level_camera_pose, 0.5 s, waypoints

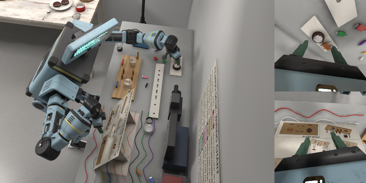R -173 1342 747, 13 99 0, -11 1 99, 72. L 303 1395 1318, 26 95 16, -52 0 85, 78. Base. Camera 1492, 2 80 59, 100 -2 0
R457836437513599500489501599072 L576849579526595516448500585078 B500500500

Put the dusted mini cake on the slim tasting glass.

L579858579526595516448500585078
